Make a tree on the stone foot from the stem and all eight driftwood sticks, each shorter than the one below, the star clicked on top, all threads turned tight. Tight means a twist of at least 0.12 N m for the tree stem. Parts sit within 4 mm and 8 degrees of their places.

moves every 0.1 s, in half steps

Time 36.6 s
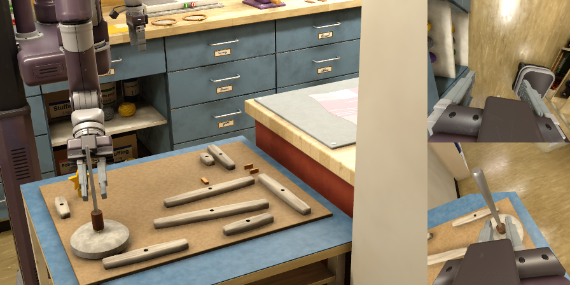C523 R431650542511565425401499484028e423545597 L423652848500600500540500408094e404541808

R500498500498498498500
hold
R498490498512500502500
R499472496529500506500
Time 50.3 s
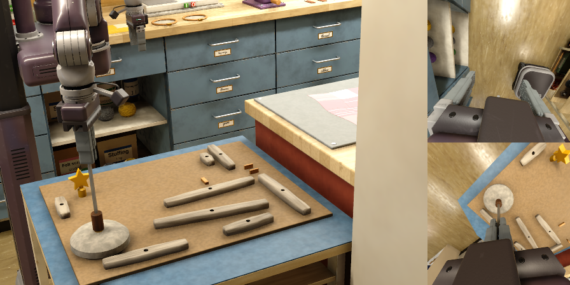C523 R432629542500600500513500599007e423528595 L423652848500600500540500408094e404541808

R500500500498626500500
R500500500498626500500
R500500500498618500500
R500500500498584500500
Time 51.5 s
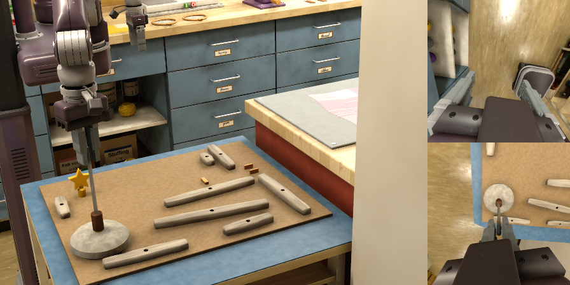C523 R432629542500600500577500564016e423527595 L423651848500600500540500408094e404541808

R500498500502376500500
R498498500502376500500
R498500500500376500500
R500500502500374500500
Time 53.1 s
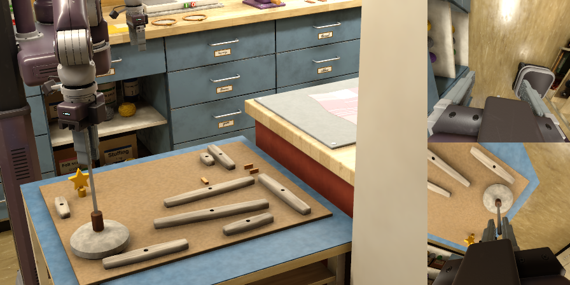C523 R432629542500600500468500405016e423527595 L423652848500600500540500408094e404541808

R498500500502376500500
R500500500500376500500
R500498500500376502500
R500498500500374502500
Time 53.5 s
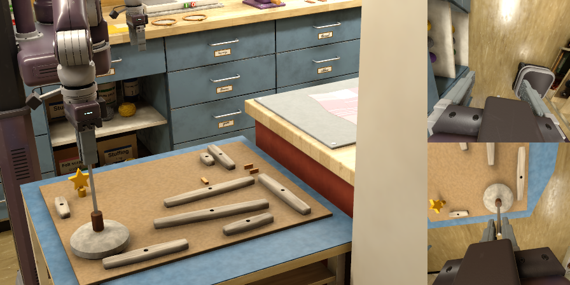C523 R432629542500600500554500416016e423527595 L423651848500600500540500408094e404541808

R500498500500374500500
R498498500500376500500
R498498500500382500500
R500498502500416500500
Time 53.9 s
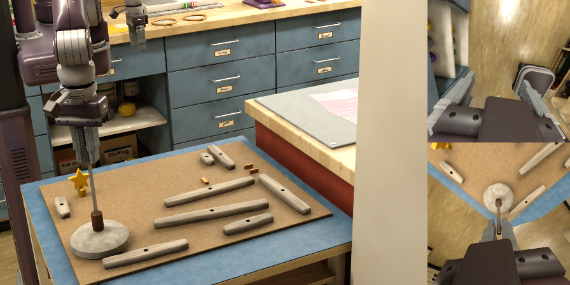C523 R432629542500600500599500486016e423527595 L423651848500600500540500408094e404541808

R500500502500454500484
R500500500500482500500
hold
hold
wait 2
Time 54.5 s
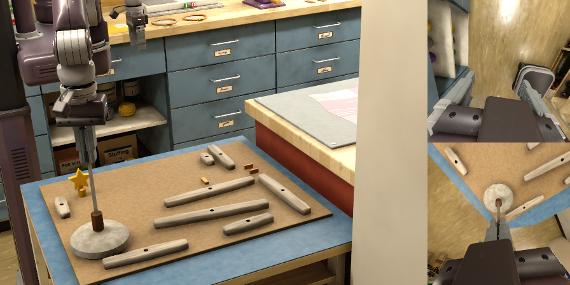C523 R432629542500600500600500498007e423527595 L423652848500600500540500408094e404541808

R500500500500550500500
R500500500500600500500
R498500500500622500500
R498500500500624500500
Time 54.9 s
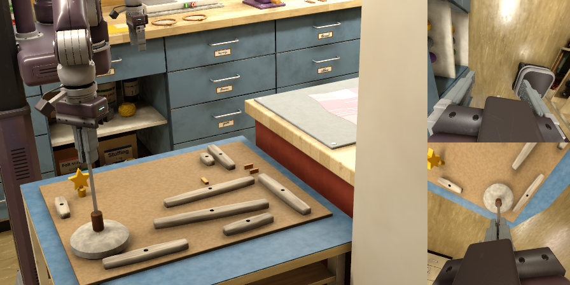C523 R432629542500600500589500455007e423527595 L423652848500600500540500408094e404541808

R498500500498624500500
R500500500498624500500
R500500500498626498500
R498500500498626498500
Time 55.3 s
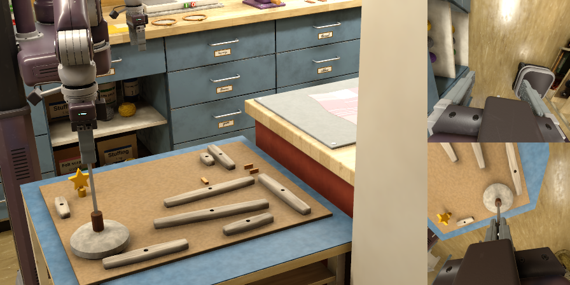C523 R432629542499600500510500400007e423527595 L423652848500600500540500408094e404541808

R498500500498626498500
R500500500498624498500
R500500500498624500500
R498500502498624500500
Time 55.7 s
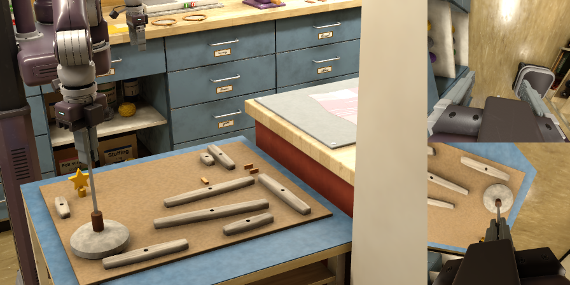C523 R432629542500600500428500430007e423528595 L423652848500600500540500408094e404541808

R498500502498626500500
R500500500498626500500
R500500500498624500500
R500500502498624500500
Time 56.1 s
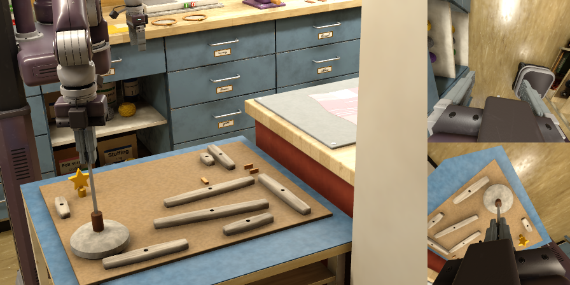C523 R432629542500600500401500513007e423528595 L423651848500600500540500408094e404541808

R500500502498626500500
R500500502500626500500
R500500500500624500500
R500500502498624500500
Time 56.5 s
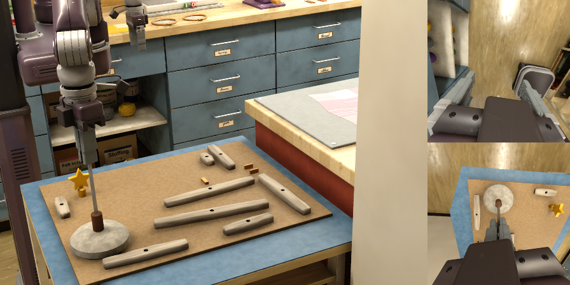C523 R432629542500600501448499586007e423528595 L423651848500600500540500408094e404541808

R500500502498624500500
R500500500498626498500
R500500500498626498500
R500500500498624500500
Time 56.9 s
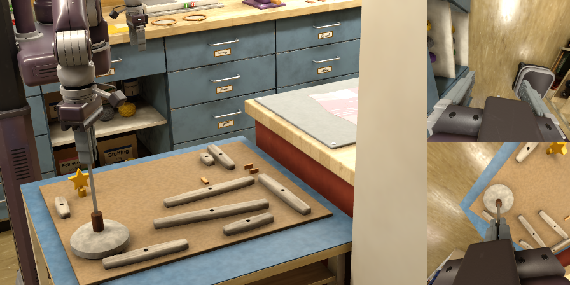C523 R432629542500600500535500594007e423528595 L423651848500600500540500408094e404541808

R500500500498624500500
R500500500498618500500
R500500500498586500500
R500500500498546500510
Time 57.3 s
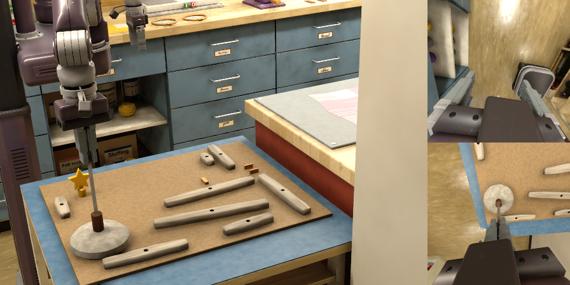C523 R432629542500600501591500542007e423528595 L423652848500600500540500408094e404541808

R500500500498518500509
R500498500498498500500
R500498500500450500500
R498498500500404500500
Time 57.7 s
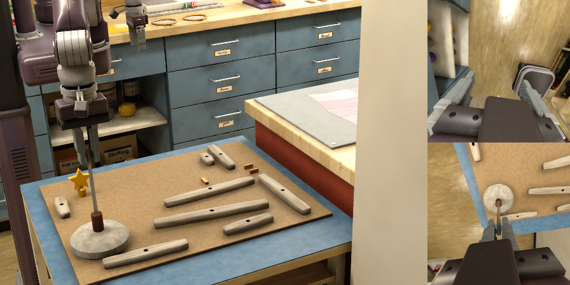C523 R432629543500600500589500546016e423528595 L423651848500600500540500408094e404541808

R498498500500380502500
R500498500500376502500
R500500500502374500500
R500500500502374500500
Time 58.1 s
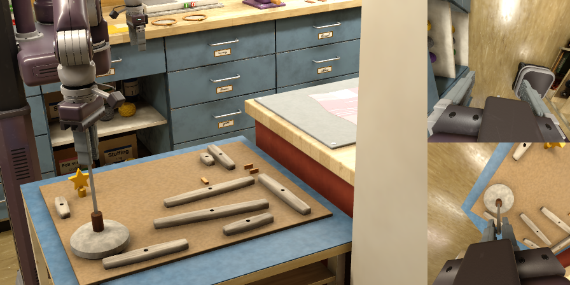C523 R432629542500600500521500598016e423528595 L423652848500600500540500408094e404541808

R498498500500376500500
R498498500500376500500
R498498500502376500500
R500498500502376502500
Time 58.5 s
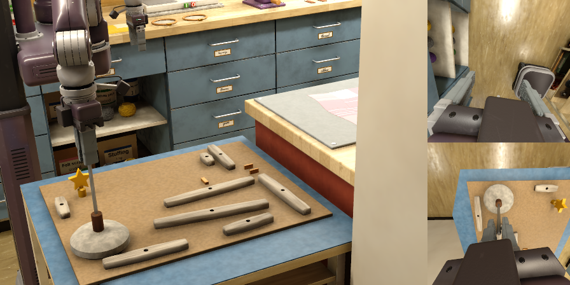C523 R432629542500600500437500577016e423528595 L423652848500600500540500408094e404541808

R500498502500376502500
R500500502500374500500
R500498500502374500500
R498498500502376500500
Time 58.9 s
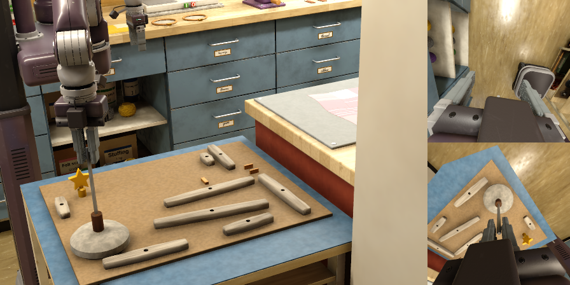C523 R432629542500600500400500499016e423528595 L423652848500600500540500408094e404541808

R500498500500376502500
R500500500500376502500
R500498500500374500500
R498498500502374500500
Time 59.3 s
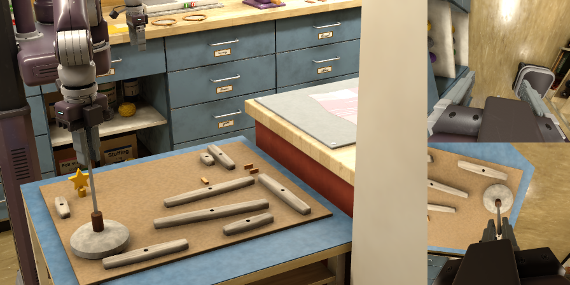C523 R432629542500600500438500421016e423528595 L423652848500600500540500408094e404541808

R498498500500376502500
R500500502500376502500
R500498502500374500500
R500498500502374500500
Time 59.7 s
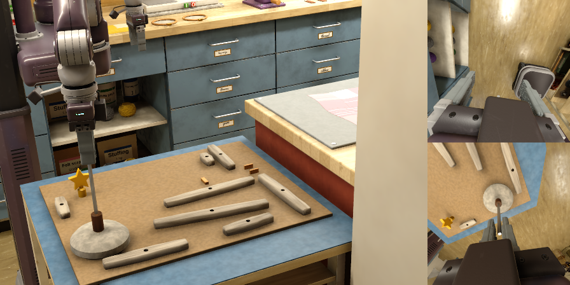C523 R432629543500600500524500403016e423527595 L423652848500600500540500408094e404541808

R498498500502376502500
R498500500500376502500
R500498500500376500500
R500498500500382500500
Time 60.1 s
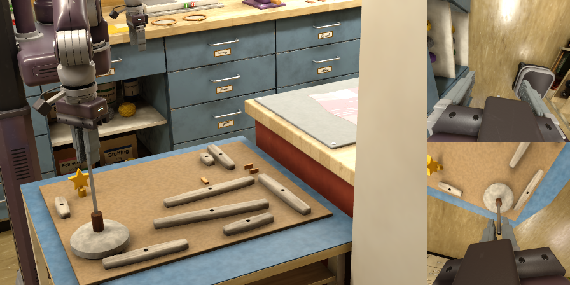C523 R432629542500600500590500457016e423527595 L423651848500600500540500408094e404541808

R500498500500416500500
R498500500500454500484
R498500500500482500500
R500498500500494500500
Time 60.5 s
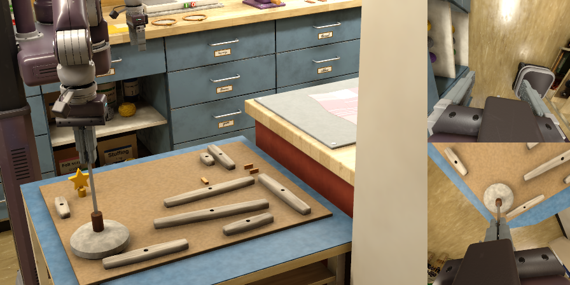C523 R432629542500600500600500497007e423527595 L423652848500600500540500408094e404541808

hold
hold
hold
R500498500500550500500
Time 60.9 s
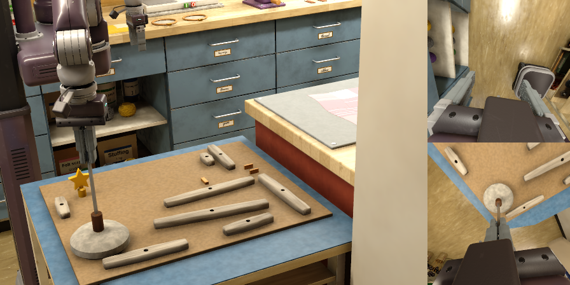C523 R432629542500600500600500496007e423527595 L423651848500600500540500408094e404541808

R500500500500600500500
R500500500500624500500
R500500502500624500500
R500500500498624500500
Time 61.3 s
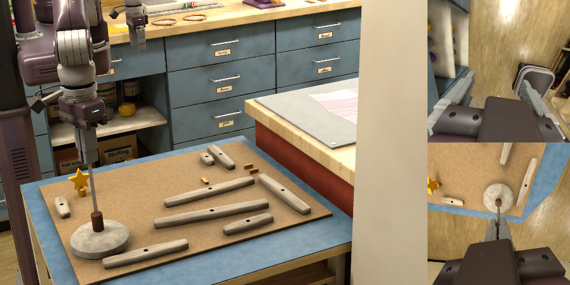C523 R432629542500600500561500421007e423528595 L423652848500600500540500408094e404541808

R500500500498624500500
R500500500498626498500
R500500500498626498500
R500500500498624498500
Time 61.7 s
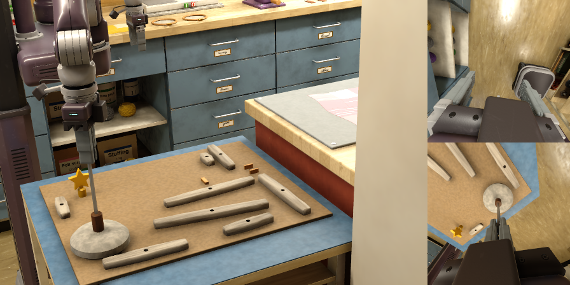C523 R432629542499600500476500403007e423528595 L423652848500600500540500408094e404541808

R500500500498624498500
R500500500498626498500
R500500500498626500500
R500500500498624500500
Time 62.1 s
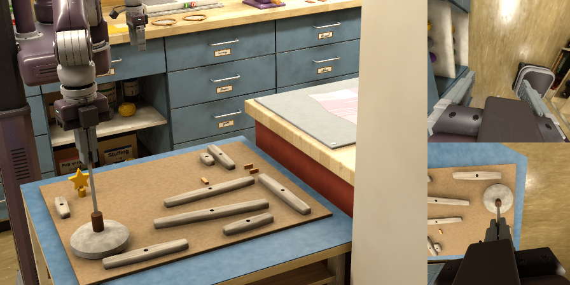C523 R432629542500600501409500458007e423528595 L423652848500600500540500408094e404541808

R500500500498624500500
R500500502498624500500
R500500502498626500500
R500500500498626500500
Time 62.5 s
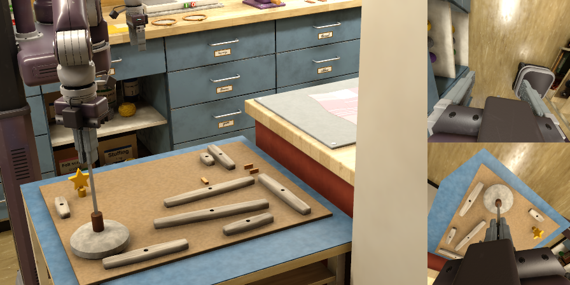C523 R432629542500600500411500545007e423528595 L423651848500600500540500408094e404541808

R500500500500624500500
R500500502498624500500
R500500502498626500500
R500500500498626498500
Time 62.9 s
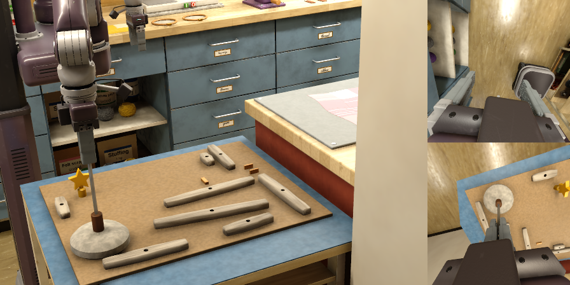C523 R432629542500600500469500595007e423528595 L423651848500600500540500408094e404541808

R500500500498624498500
R500500500498624498500
R500500500498626500500
R500500500498626500500
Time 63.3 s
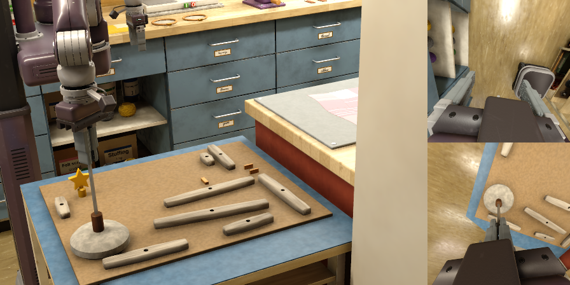C523 R432629542500600501564500577007e423528595 L423652848500600500540500408094e404541808

R500500500498618500500
R500500500498584500500
R500500500498546500510
R500500500498518500509
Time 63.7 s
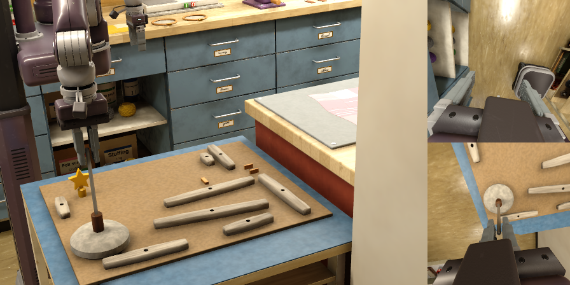C523 R432629542500600500594500535017e423528595 L423652848500600500540500408094e404541808

R500498500498496500519
R498498500500450500500
R498498500500404500500
R500498500500380500500
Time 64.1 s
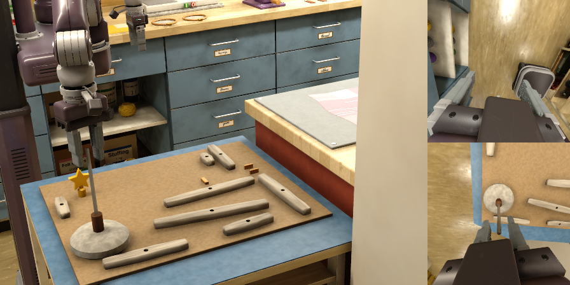C523 R432629542500600500570500572036e423528595 L423651848500600500540500408094e404541808

R500498500500376502500
R500500500500376502500
R500500500502376500500
R498500502502376500500
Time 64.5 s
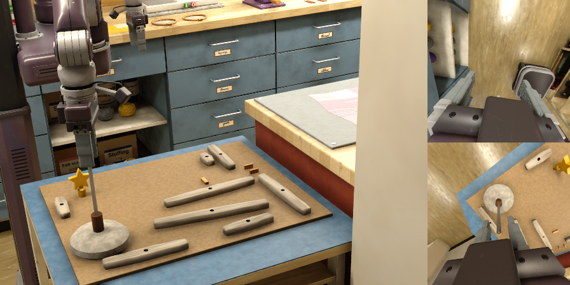C523 R432629542500600500488500599036e423528595 L423652848500600500540500408094e404541808

R498498500500376500500
R498498500500374500500
R500498500502374502500
R500500502502376502500
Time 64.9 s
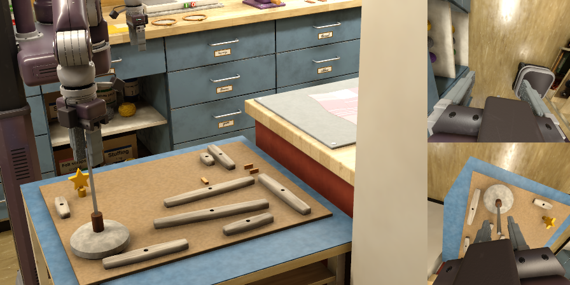C523 R432629542500600500415500552036e423528595 L423652848500600500540500408094e404541808

R500500500500380500500
R498498500500396500500
R498498500500418500500
R500498502500452500500
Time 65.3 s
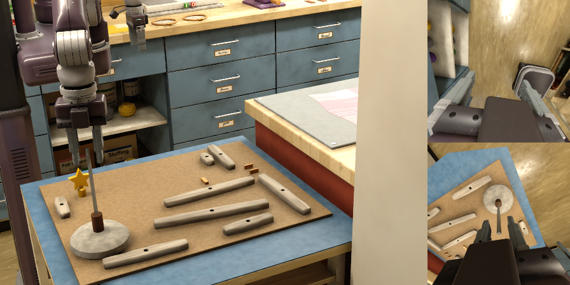C523 R432629542500600500401500486036e423528595 L423651848500600500540500408094e404541808

hold
hold
hold
R500512502480500497503
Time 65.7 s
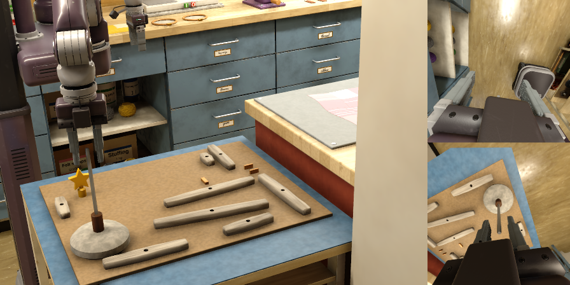C523 R432629542500600499401500483036e423528595 L423651848500600500540500408094e404541808

R499524504459500492505
R499532510447498490500
R499538510443498490500
R501552506441500490500
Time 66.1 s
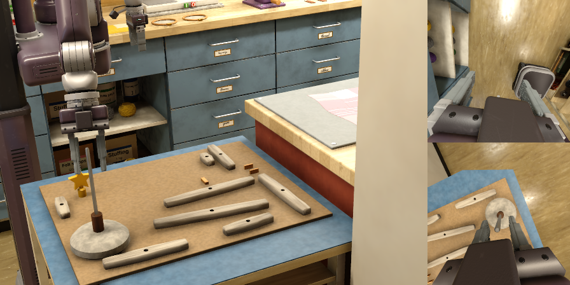C523 R432637544506592462402500483041e422525602 L423652849500600500540500408094e404541807

R502564500441498488500
R500572498451488489500
R502572498463476491500
R502556498480460495500
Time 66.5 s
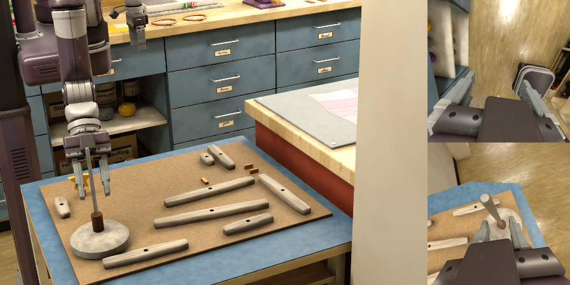C523 R432650543515577438403499475041e420539598 L423652848500600500540500408094e404541808

R502540498496448497500
R501530496501442496500
R501530494497442493500
R503530494491442491500
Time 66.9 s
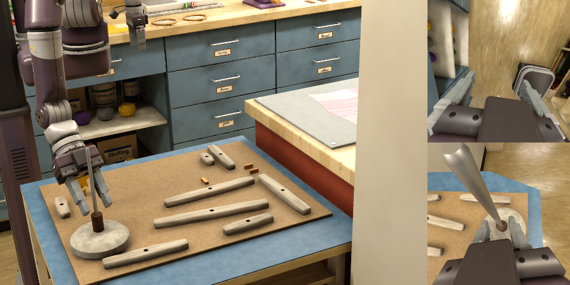C523 R433658542544573448423501436041e410548591 L423652848500600500540500408094e404541808

R507532493488448488500
R514534488489466490500
R521532483493484493500
R516518488
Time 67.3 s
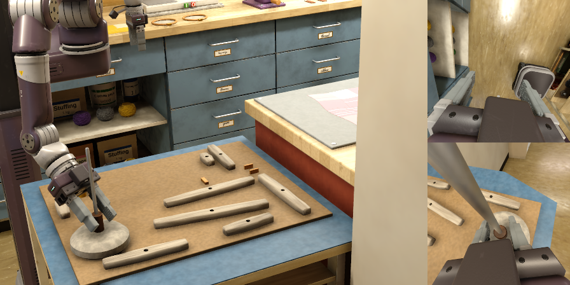C523 R436665539559567454438500421041e404559586 L423651848500600500540500408094e404541808

R507506497500500500500
hold
hold
R496500499
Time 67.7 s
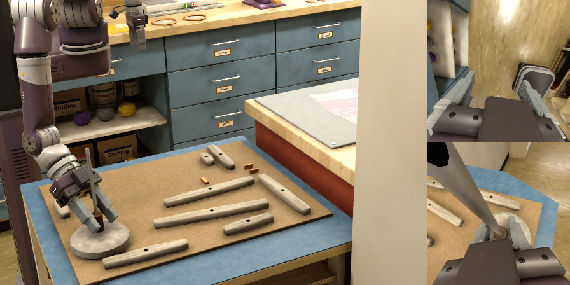C523 R436665539558567454438500422041e404560586 L423652848500600500540500408094e404541808

R496500497500500500460
R496500497
hold
hold
R500500498500502500500
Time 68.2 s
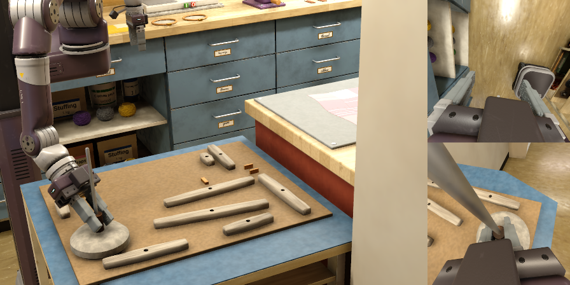C523 R435665539558567454438500421023e404560586 L423652848500600500540500408094e404541808

R501502496500516500500
R499504492498530500500
R499504492500536500500
R497504492500538500500
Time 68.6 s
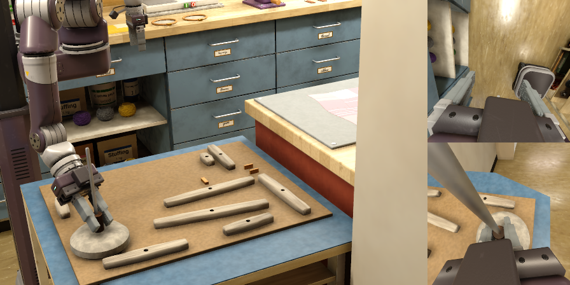C523 R435665538549567444425500433023e407560588 L423652849500600500540500408094e404541808

R497504492500538500500
R497504492500538500500
R497504492500538498500
R497504492500536498500
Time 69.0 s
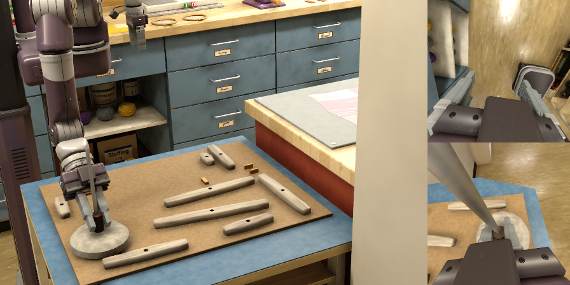C523 R434665537534567434412499453023e414559590 L423652849500600500540500408094e404541808

R499504494500524498500
R501504494
hold
hold
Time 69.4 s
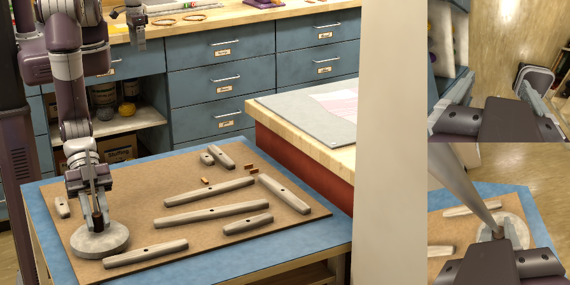C523 R433665537525567430406500466023e417559590 L423652849500600500540500408094e404541808

R499504494500516500500
R497504493500534500500
R497504493500542498500
R497504493500540498500
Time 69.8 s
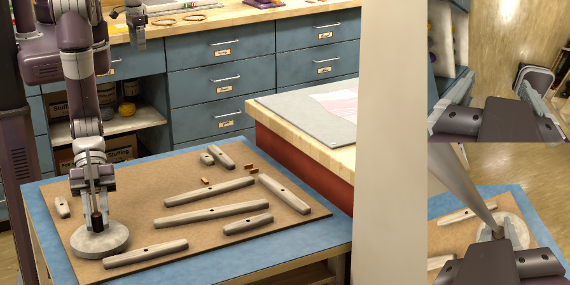C523 R432665537511567427401499485023e424559592 L423652849500600500540500408094e404541808

R497504493500540498500
R497504493500540498500
R497504495500542498500
R497504495500538498500
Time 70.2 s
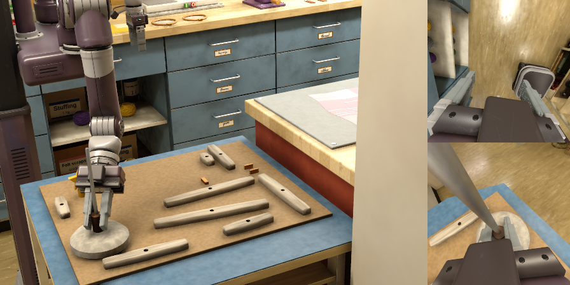C523 R430665537489567427401499514023e433559593 L423652849500600500540500408094e404541808

R501504496500524498500
hold
hold
hold
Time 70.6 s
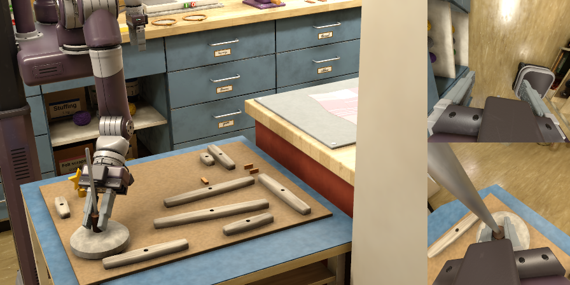C523 R430665537481567428403499524023e436559593 L423652849500600500540500408094e404541807

R501502494498510498500
R501502496498522498500
R499502496500528498500
R501504496500524498500
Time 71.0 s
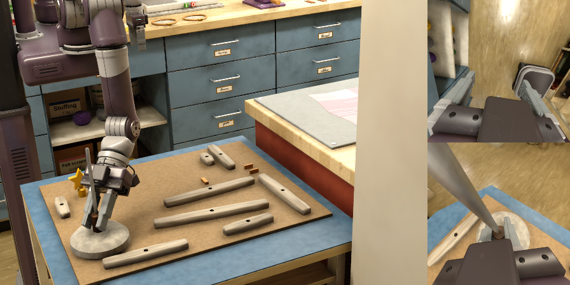C523 R429665538473567431407499536023e439560593 L423652849500600500540500408094e404541807

R503502496498516498500
hold
hold
hold
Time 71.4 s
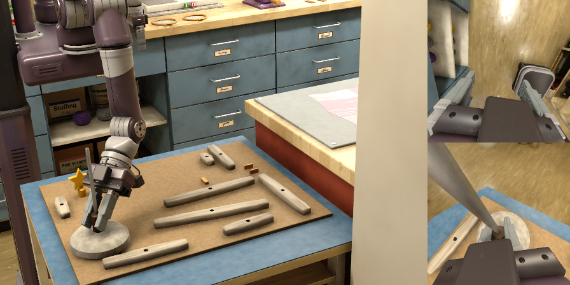C523 R429665538468567433409499542023e440560593 L423652849500600500540500408094e404541808

R503502494498512500500
R501502496498522500500
R501502496498526500500
R501502496498524500500
